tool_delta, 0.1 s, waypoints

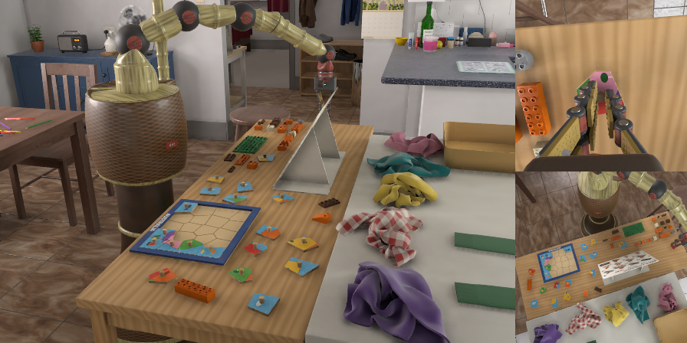R 284 661 2243, 0 100 0, 95 0 -32, 9. Base. Camera 725, -1 38 92, 100 3 0

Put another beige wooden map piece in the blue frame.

R477489466500500511491 B500499500
